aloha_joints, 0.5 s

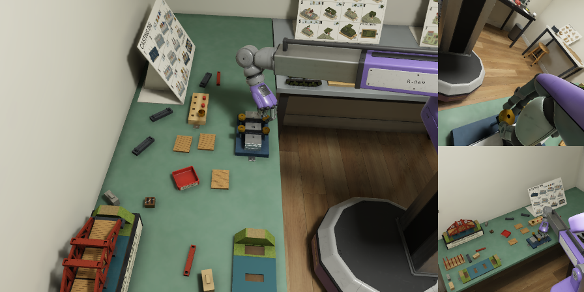R joints 18 80 235 20 -112 -147, 637 -143 82, 0 0 -100, -66 75 0, 18, tips 16 32 121, 24 64 122, 6 65 122, -8 29 64, -17 31 57. Torso joints 702. Base. Camera 758 807 975, 3 -66 -75, -100 -7 2
[0.313, 1.405, 0.235, 0.342, -1.958, -2.562, 0.19, 0.016, 0.032, 0.121, 0.024, 0.064, 0.122, 0.006, 0.065, 0.122, -0.008, 0.029, 0.064, -0.017, 0.031, 0.057, 0.702, 0.000, 0.000, 0.000]

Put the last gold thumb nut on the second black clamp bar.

[0.405, 1.390, 0.180, 0.596, -1.641, -1.975, 0.03, 0.016, 0.044, 0.117, 0.023, 0.058, 0.121, 0.006, 0.056, 0.119, -0.008, 0.029, 0.063, -0.016, 0.031, 0.058, 0.702, 0.000, 0.000, 0.000]
